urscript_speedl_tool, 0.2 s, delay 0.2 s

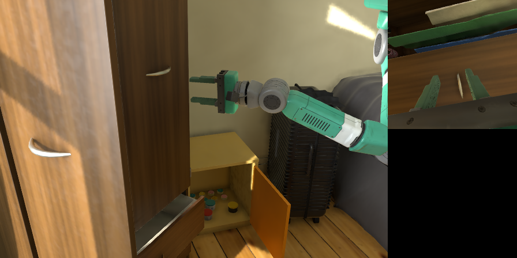R 0 331 974, -94 4 35, -5 -100 -1, 50. Base. Camera 1333, 0 42 91, 100 1 0

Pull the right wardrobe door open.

speedl(in_tool([-0.176, 0.000, 0.163, -0.06, -0.35, 0.03]), a=5)
rq_move(140)
set_base([0.000, 0.000, 0.00])
